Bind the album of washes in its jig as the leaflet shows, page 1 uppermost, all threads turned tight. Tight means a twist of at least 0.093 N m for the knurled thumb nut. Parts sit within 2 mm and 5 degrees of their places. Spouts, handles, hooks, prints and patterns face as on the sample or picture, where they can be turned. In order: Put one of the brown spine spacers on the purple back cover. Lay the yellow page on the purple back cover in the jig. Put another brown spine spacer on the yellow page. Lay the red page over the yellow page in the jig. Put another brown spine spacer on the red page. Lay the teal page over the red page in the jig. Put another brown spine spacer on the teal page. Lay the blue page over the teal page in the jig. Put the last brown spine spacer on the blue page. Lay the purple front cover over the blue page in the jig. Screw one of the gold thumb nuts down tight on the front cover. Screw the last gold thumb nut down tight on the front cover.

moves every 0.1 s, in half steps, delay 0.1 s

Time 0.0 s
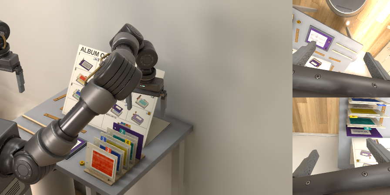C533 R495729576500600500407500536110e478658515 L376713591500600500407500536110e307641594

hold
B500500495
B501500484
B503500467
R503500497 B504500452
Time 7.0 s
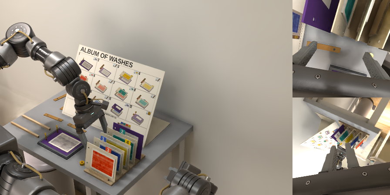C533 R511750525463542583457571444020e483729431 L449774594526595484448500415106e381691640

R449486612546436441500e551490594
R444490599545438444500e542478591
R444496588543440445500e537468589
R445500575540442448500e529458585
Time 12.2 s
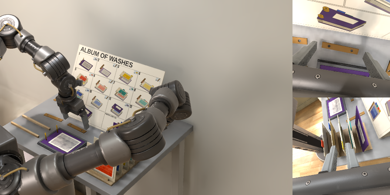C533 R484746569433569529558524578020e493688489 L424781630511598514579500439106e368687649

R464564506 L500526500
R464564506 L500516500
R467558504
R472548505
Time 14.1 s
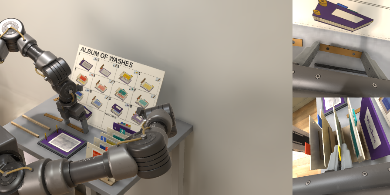C533 R473766570433568528558525578004e498702487 L424785630511598514580500439096e370691650

R509448512 L500458500500498500500
R510426515 L495444498500494500500
R514402520 L491442493500478500500e487456484
R513390523500500500500 L484448487500462500500e491456478
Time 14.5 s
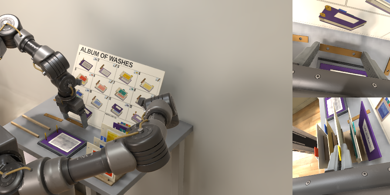C533 R475755572433568528558525577004e497697488 L423777630510598514581500442096e368687649

R507396523494502507500 L475466480500442500500e500454468
R492414518486504514500 L466484473500426500500e506466470
R473442513474508527500 L461496470500416500500e511468468
R456464508465512537500 L460500468498412501500e511476472
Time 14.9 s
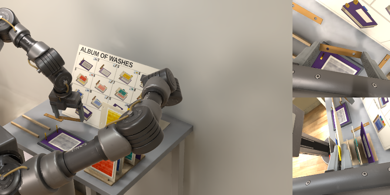C533 R475735576429566526558533575004e492687494 L418771625504598517598500480096e367678644

R439486504456514547500 L461500466498410501500e510486481
R432498501452516553500 L460502464500410500500e510502492
R428504502449516556500 L461502466500412500500e504492488
R429502504447518557500 L462504468500414500500e499488487
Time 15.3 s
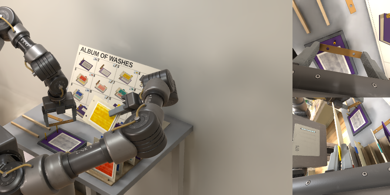C533 R463733577413547516548570553004e495695500 L410771619494598516591499540096e369676640

R429502504447518557500 L468504472498428501500e500494494
R432500503451518556500 L476508477498444501500
R441500503455516550500 L486508486498466501500
R453500505461514543500 L492508495500482500500
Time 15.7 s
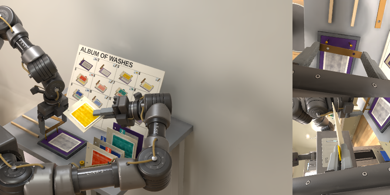C533 R449733578403517516520596519004e501726500 L404772614487599511564500577096e369674639

R465500505472510532500 L497504497
R477500502483506522500 L497502499500498500500
R487500501491504510500
hold
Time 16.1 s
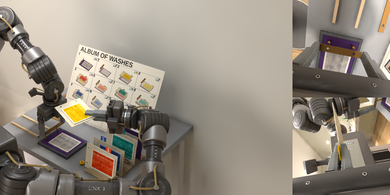C533 R443733579402500520501600501004e499749498 L403773613486599510560500580096e369676640

hold
hold
L498500501
L495502504
L491502505
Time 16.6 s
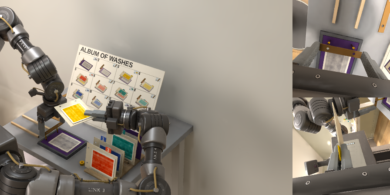C533 R442733579402500521500600500004e498750498 L403773613486599510560500580096e369676640

L490502506
L490504506
L493506503
L496510501
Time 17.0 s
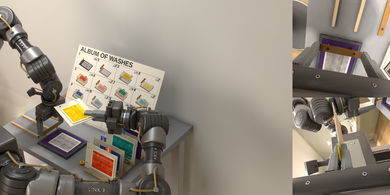C533 R442733579402500521500600500004e498750498 L401774614487599510560500580096e368676641

L498510501
L500512500
L500510500
L500510500
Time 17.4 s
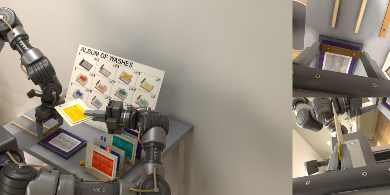C533 R442733579402500521500600500004e498750498 L401776615486599510560500580096e368677642

L500510500
L500512500
L500512500
L500512500
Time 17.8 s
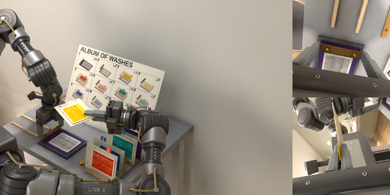C533 R442733579402500521500600500004e498750498 L401778615486599510560500580096e370679643

L500512500
L500510500
L500510500
L498510501
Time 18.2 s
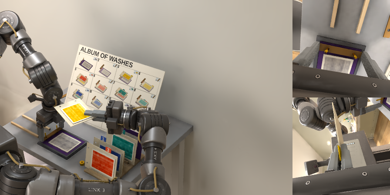C533 R442733579402500521500600500004e498750498 L401781615486599510560500580096e371681643

L498512501
L500512500
hold
hold
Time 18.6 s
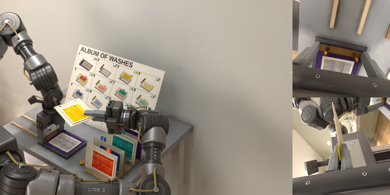C533 R442733579402500521500600500004e498750498 L401783615486599510560500580096e371683643

L500500500
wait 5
L500500500500500500508
hold
hold
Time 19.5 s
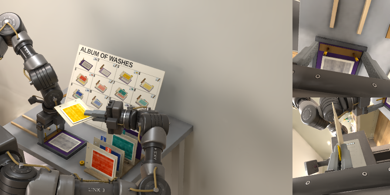C533 R442733579402500521500600500004e498750498 L401783615486599510560500580104e371683644

hold
L500496500
L500492500
L501480497499500498500
L501466497499502496500
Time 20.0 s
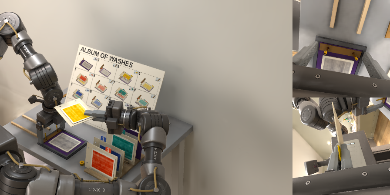C533 R442733579402500521500600500004e498750498 L401782615486599510560500580104e371682643

L507448495496504495500
L514428492494508496500
L527410485493514494506
L537394479493520492500e468436467
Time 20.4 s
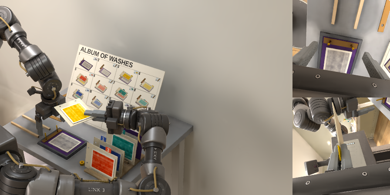C533 R442733579402500521500600500004e498750498 L403770613490599508563500578104e366676643

L546384474493524492500e471434458
L549376470493526492500e476434449
L550382468493526494500e483444444
L552390463493526494500e493450438
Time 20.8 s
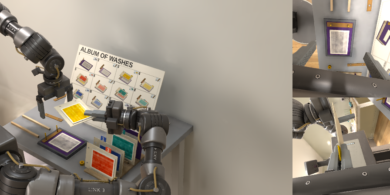C533 R442733579402500521500600500004e498750498 L412747608496600504575500566110e360664635

L552410456494522496500e507460435
L550434451496514495500
L543462451497508497500
L532482460
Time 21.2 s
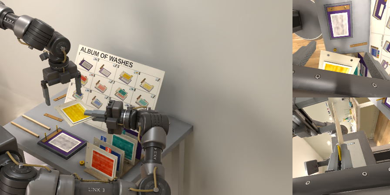C533 R442733579402500521500600500004e498750498 L422730599500600501583500556110e361655623

L518496476
L506500489
hold
hold
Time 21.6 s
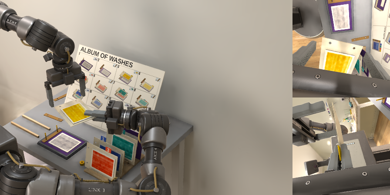C533 R442733579402500521500600500004e498750498 L425729595500600500584500555110e365655618

L500500500
hold
L500506500
L501512502
L501518502
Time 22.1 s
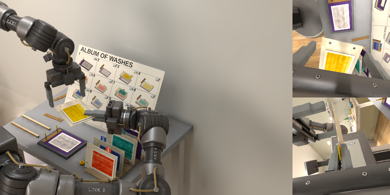C533 R442733579402500521500600500004e498750498 L425730595500600500584500555110e365655618

L501522502
L498520501
L498514501500500500487
L498508501
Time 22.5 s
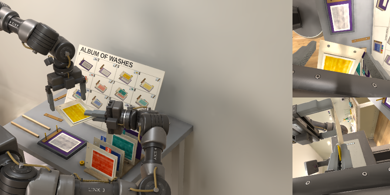C533 R442733579402500521500600500004e498750498 L426734595500600500584500555110e366657620

L500504500
hold
R500500500500500500516
hold
hold
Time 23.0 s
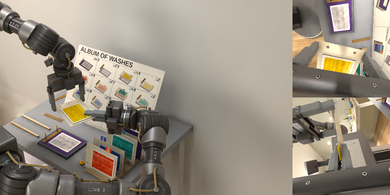C533 R442733579402500521500600500004e498750498 L426734595500600500584500555100e366657621

hold
hold
hold
R500500500 L498500501
R512500498 L493500509
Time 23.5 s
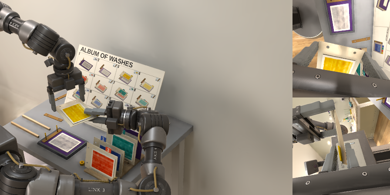C533 R442733579402500521500600500020e498750498 L426734595500600500584500555100e367657620

R528500494 L486502518
R551500489503500497500 L474512534500496500500
R568504482506498493500 L463528542500492500500
R572510474517494483500 L452552549500486500500e468522562
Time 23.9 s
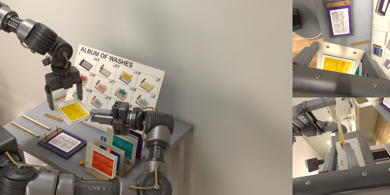C533 R449733577402501521501600501020e499747497 L422736599500600500583500556100e364658624

R561516468527490470500 L445572547500480500500
R544522464539488457500 L441592542500474500500
R527530459548484447500 L442602538500470500500
R516536459553482443500 L446604532500472500500
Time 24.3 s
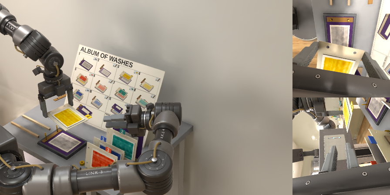C533 R460737571403519516522595522020e501723493 L411752608500600500574500568100e359665638

R515536460554482440500 L452598525500476500500e494554552
R517538461556482440500 L462584519500480500500
R518536463556480440500 L475566512500486500500
R517532467551482444500 L488542507500492500500
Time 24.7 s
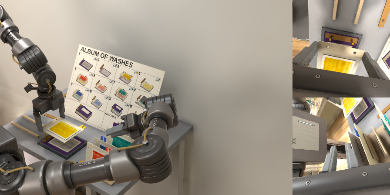C533 R464744563415550518550564558020e499704485 L403770613500600500562500579100e358676649

R515526473543486451500 L494524502
R511518479533490464500
R508512486523492476500
R504506494510496487500
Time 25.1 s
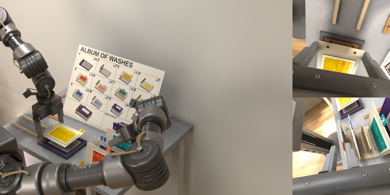C533 R466749558431567528558529576020e496699474 L401775614500600500560500580100e359680651

R502502499 L501500502
hold
R500500500500500500500
hold
L502500499
L504502499
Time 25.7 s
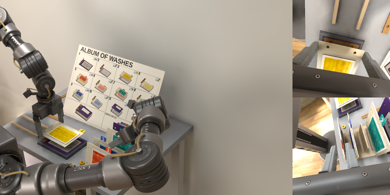C533 R467750558433569529559524577020e496699472 L402775614500600500560500580100e359680651

L504504499
L502508499
L500510500
L500512500
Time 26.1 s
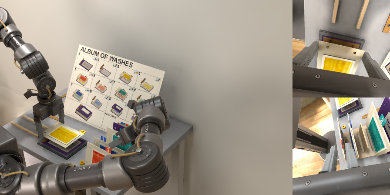C533 R467750558433569529559524577020e496699472 L402776614500600500560500580100e360681651

L500512500
L500512500
L500500500
hold
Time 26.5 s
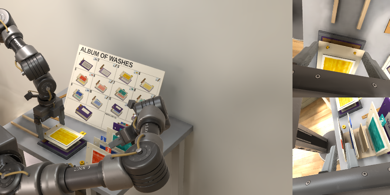C533 R467750558433569529559524577020e496699472 L402777614500600500560500580100e360682652

hold
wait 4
L498498501
hold
L499500498
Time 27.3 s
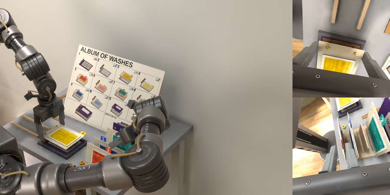C533 R467750558433569529559524577020e496699472 L402777614500600500560500580100e360682652

L499506498
L500510500
L500510500
L500510500
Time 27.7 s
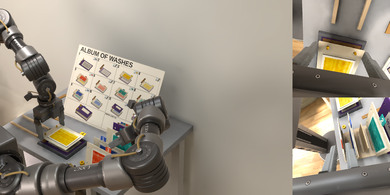C533 R467750558433569529559524577020e496699472 L402778614500600500560500580100e361683652

L500510500
L500510500
L500510500
L500510500
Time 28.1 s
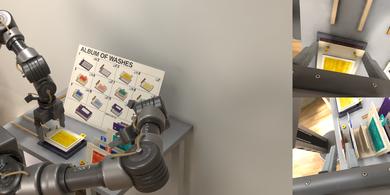C533 R467750558433569529559524577020e496699472 L402780614500600500560500580100e362684652

L500510500
L500510500
L500510500
L500508500
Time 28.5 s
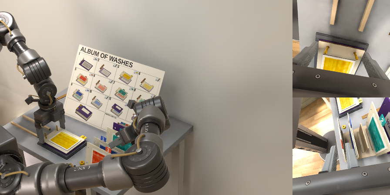C533 R467750558433569529559524577020e496699472 L402782614500600500560500580100e362686652

hold
hold
L498500501500500500507
hold
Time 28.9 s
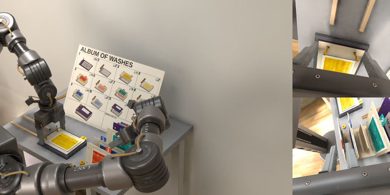C533 R467750558433569529559524577020e496699472 L402783614500600500560500580100e363687653

hold
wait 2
L500494500
L500486500
L500472500
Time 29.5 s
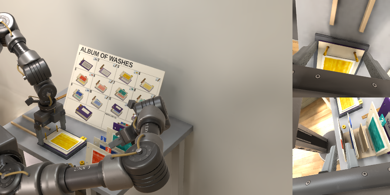C533 R467750558433569529559524577020e496699472 L402783614500600500560500580107e362687653

L499458503500504500500
L498454511500516500500
L497460525500530500500
L493472543500552500500e462480508
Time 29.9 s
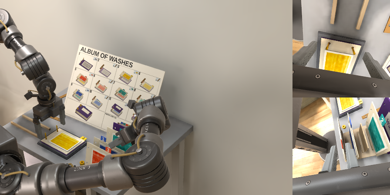C533 R467750558433569529559524577020e496699472 L402776615500600500563500577107e359682652

L490488562500572500500e458488514
L488500573500586500500
L487506578500592500500
L487506578502596499500
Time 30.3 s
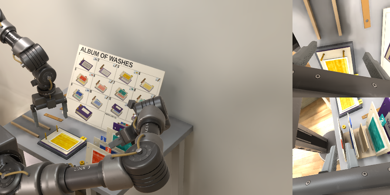C533 R467750558433569529559524577020e496698472 L400773625500600499591500542107e351680655

L488506580502596499500
L488506575502590499500e466502513
L487506567500582500500e473500508
L490504551502564499500
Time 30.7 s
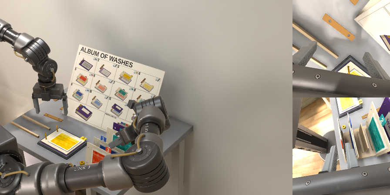C533 R467750558433569529559524577020e496699472 L398774641500600500598500480107e343682659

L494504534502544499500
L498502518502524499500
hold
hold
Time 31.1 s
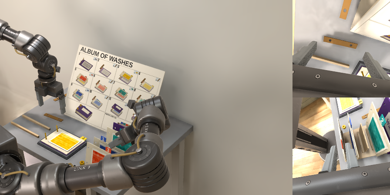C533 R467750558433569529559524577020e496699472 L397775649500600500586500448107e340682660

hold
R497508499 L500506500
R495518498 L500516500
R490536495 L498532501
